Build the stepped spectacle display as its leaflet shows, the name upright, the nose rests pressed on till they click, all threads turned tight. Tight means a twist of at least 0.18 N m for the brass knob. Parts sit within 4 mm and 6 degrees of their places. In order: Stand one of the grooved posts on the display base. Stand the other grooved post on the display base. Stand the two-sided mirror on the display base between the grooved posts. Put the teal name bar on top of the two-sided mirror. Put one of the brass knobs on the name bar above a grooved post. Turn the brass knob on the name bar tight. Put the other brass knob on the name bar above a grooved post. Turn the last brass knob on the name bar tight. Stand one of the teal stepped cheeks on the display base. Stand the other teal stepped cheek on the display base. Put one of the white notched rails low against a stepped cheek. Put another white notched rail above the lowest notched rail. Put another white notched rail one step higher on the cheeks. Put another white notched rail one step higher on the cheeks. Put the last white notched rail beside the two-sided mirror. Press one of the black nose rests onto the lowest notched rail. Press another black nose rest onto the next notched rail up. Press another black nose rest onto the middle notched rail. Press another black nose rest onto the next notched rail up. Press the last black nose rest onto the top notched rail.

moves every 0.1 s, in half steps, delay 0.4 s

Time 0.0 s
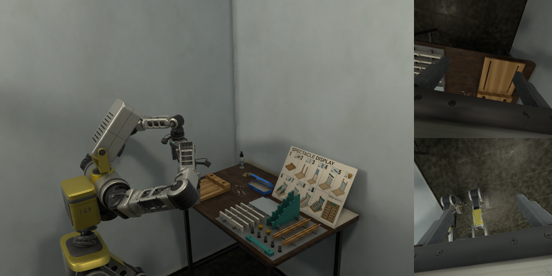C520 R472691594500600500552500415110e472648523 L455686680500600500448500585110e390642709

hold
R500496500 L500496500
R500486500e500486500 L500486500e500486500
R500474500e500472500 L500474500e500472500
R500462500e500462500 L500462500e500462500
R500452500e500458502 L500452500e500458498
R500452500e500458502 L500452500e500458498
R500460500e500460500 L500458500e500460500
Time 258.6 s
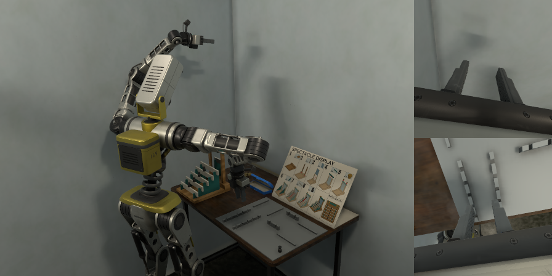C520 R533728641510599507556500417031e538630580 L502545759582517555556500417048e403583734

R551520407502500498500
R551522409502500496500
R549522409
R547520411502500498500
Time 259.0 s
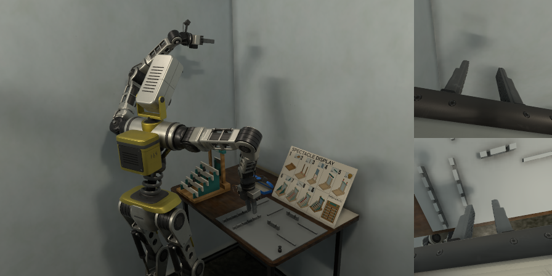C520 R544733620512599509556500417031e531619575 L502545759582517555556500417048e404583734

R538516430
R529512452500500498500
R526508458
R524508459502500498500
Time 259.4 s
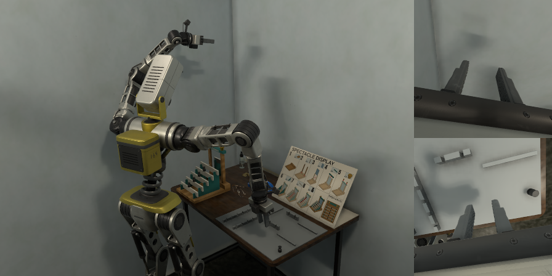C520 R555737600514598510556500417031e532615578 L502545759582517555556500417048e404583734

R522522459
R524536459
R516534467
R507516486
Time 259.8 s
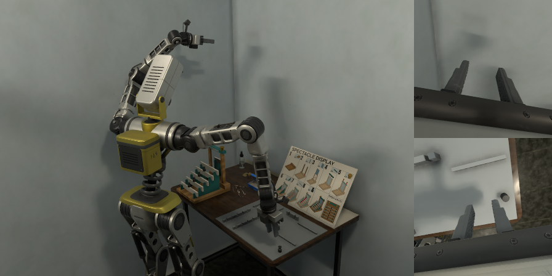C520 R560739590515598510557500418031e538615586 L502545759582517555556500417048e404583734

R502502498
R502498500500502498500
hold
hold
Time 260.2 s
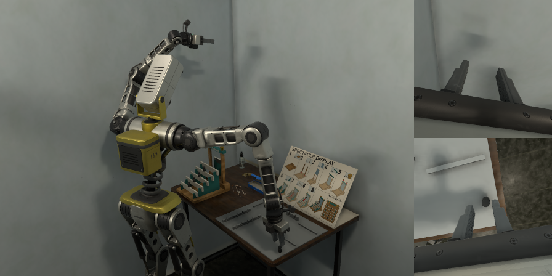C520 R564746583515598511557501418031e541622587 L503545759582517555556500417048e404583734

R500502500
R500518500
R502536500500498500500
R502536500
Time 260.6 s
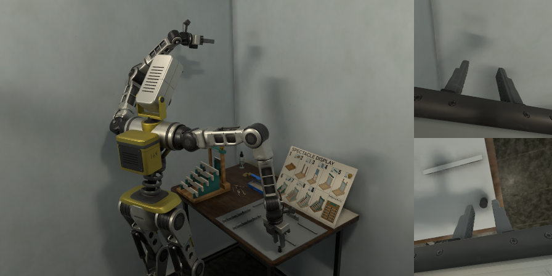C520 R564746583516598511556500417031e541622587 L502545759582517555556500417048e404583734

R500526500
R500516500
R500508500
hold
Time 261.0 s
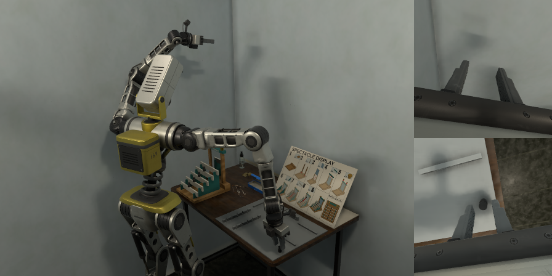C520 R565751583516598512557500418031e541627586 L502545759582517555556500417048e404583734

hold
R500500500500500500469
hold
hold
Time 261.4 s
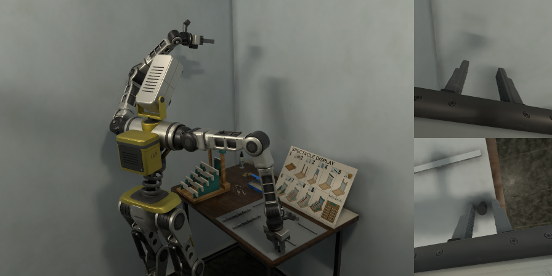C520 R565754583516598511557500418031e541630585 L502545759582517555556500417048e404583734

hold
hold
hold
R500480500
